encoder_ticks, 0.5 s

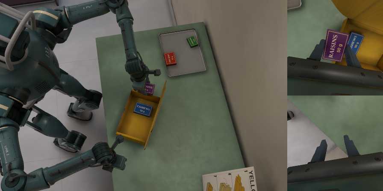R joints 111 48 -107 94 97 -81 -47, 527 -259 965, 17 0 -99, 99 1 17, 45. L joints 104 32 -108 96 88 -74 69, 525 134 910, 24 2 -97, 8 -100 0, 51. Torso joints 329. Base. Camera 710 -394 2215, -13 35 -93, 95 31 -2
3307,2598,830,3112,3148,1128,1516,45,3237,2413,819,3142,3050,1211,2831,51,329,0,0,2048

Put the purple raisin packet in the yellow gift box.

3308,2599,830,3112,3148,1128,1516,45,3207,2148,864,2956,3078,1187,2874,46,329,0,0,2048
